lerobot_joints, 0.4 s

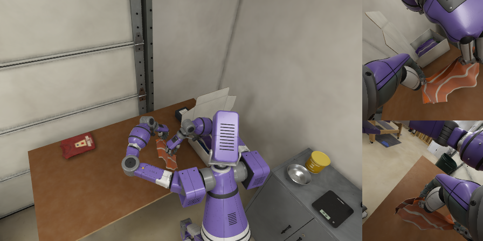R joints 115 6 -71 100 94 -72 -7, 358 177 258, 0 0 -100, -20 98 0, 0, tips 16 43 122, 22 58 125, 4 57 124, -13 53 122. L joints 124 61 -83 96 120 -75 -44, 497 205 257, 0 0 -100, -19 98 0, 0, tips 16 -49 121, 19 -58 125, 4 -51 123, -13 -51 121. Torso joints 407. Base. Camera -427 475 1390, 66 -28 -70, -32 -95 8
{"right_j1.pos": 114.6, "right_j2.pos": 5.7, "right_j3.pos": -71.1, "right_j4.pos": 100.3, "right_j5.pos": 94.4, "right_j6.pos": -72.1, "right_j7.pos": -7.4, "right_grip.pos": 0, "right_thumb_x.pos": 16.2, "right_thumb_y.pos": 43.4, "right_thumb_z.pos": 121.5, "right_index_x.pos": 22.0, "right_index_y.pos": 57.8, "right_index_z.pos": 125.0, "right_middle_x.pos": 3.7, "right_middle_y.pos": 56.5, "right_middle_z.pos": 124.3, "right_ring_x.pos": -12.7, "right_ring_y.pos": 53.3, "right_ring_z.pos": 122.0, "left_j1.pos": 124.0, "left_j2.pos": 60.9, "left_j3.pos": -82.9, "left_j4.pos": 95.8, "left_j5.pos": 119.5, "left_j6.pos": -74.9, "left_j7.pos": -43.9, "left_grip.pos": 0, "left_thumb_x.pos": 16.3, "left_thumb_y.pos": -48.5, "left_thumb_z.pos": 120.8, "left_index_x.pos": 19.0, "left_index_y.pos": -58.1, "left_index_z.pos": 125.2, "left_middle_x.pos": 4.4, "left_middle_y.pos": -50.8, "left_middle_z.pos": 122.6, "left_ring_x.pos": -12.9, "left_ring_y.pos": -51.1, "left_ring_z.pos": 121.5, "t1.pos": 407.1, "forward.pos": 0.0, "left.pos": 0.0, "turn_left.pos": 0.0}

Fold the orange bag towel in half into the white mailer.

{"right_j1.pos": 114.7, "right_j2.pos": 5.4, "right_j3.pos": -71.2, "right_j4.pos": 100.1, "right_j5.pos": 94.3, "right_j6.pos": -72.1, "right_j7.pos": -7.4, "right_grip.pos": 0, "right_thumb_x.pos": 17.3, "right_thumb_y.pos": 57.5, "right_thumb_z.pos": 115.4, "right_index_x.pos": 20.6, "right_index_y.pos": 45.1, "right_index_z.pos": 120.1, "right_middle_x.pos": 4.1, "right_middle_y.pos": 52.0, "right_middle_z.pos": 122.2, "right_ring_x.pos": -12.7, "right_ring_y.pos": 53.1, "right_ring_z.pos": 122.0, "left_j1.pos": 123.9, "left_j2.pos": 61.1, "left_j3.pos": -82.8, "left_j4.pos": 95.8, "left_j5.pos": 119.7, "left_j6.pos": -74.9, "left_j7.pos": -44.2, "left_grip.pos": 0, "left_thumb_x.pos": 19.8, "left_thumb_y.pos": -76.3, "left_thumb_z.pos": 103.7, "left_index_x.pos": 19.9, "left_index_y.pos": -35.0, "left_index_z.pos": 114.8, "left_middle_x.pos": 5.1, "left_middle_y.pos": -45.5, "left_middle_z.pos": 119.7, "left_ring_x.pos": -12.9, "left_ring_y.pos": -51.5, "left_ring_z.pos": 121.5, "t1.pos": 407.1, "forward.pos": -6.1, "left.pos": -37.4, "turn_left.pos": 0.0}
